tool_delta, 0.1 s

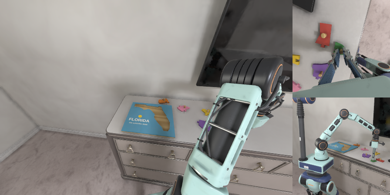R 541 523 358, -1 100 0, 25 0 -97, 14. Base. Camera 563, 0 57 82, 100 0 0

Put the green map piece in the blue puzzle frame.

R500500498500500500486 B500500500
